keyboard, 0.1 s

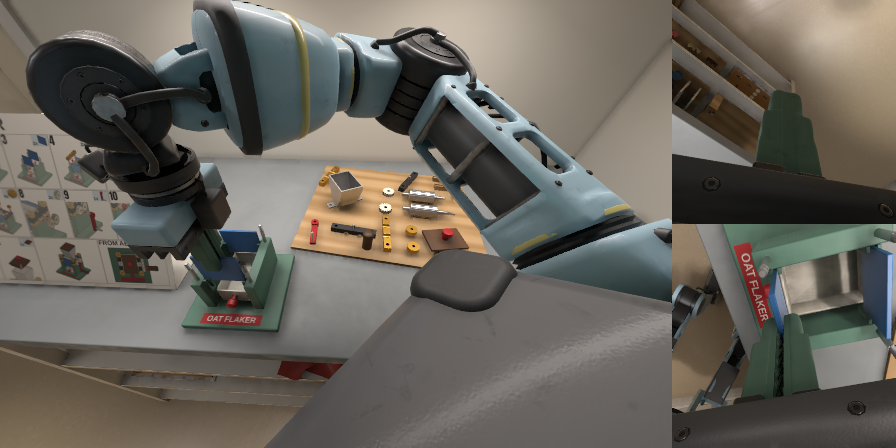R -171 254 191, -1 100 0, 5 0 100, 3. L -433 138 -142, 0 100 0, -89 0 -45, 0. Base. Head -42 44. Camera 385, 0 69 72, 100 0 0

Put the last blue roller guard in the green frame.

R> f7 x3
